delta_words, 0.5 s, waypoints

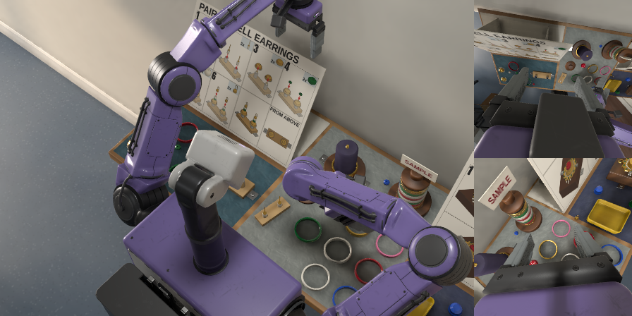R 212 1298 719, 71 71 0, -1 1 -100, 80. L 69 1069 1036, 0 100 0, 73 0 -68, 94. Base. Camera 1445, -5 83 56, 100 7 0

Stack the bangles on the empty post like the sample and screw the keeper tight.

R right 9 down 87 near 90 tipnear 1 cw 10 L right 0 B500500500
